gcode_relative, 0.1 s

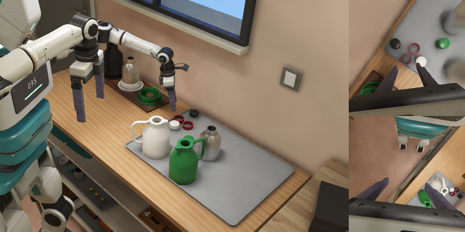R 371 -34 435, 0 0 -100, 0 100 0, 128. L 502 546 103, 19 5 -98, 24 -97 0, 66. Base. Camera 836 -930 1107, -18 80 -58, 97 25 5

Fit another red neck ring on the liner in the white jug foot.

T2 G91 G1 X20.5 Y-7.1 Z-7.1 A-0.3 B0.5 C-2.1 S65.6
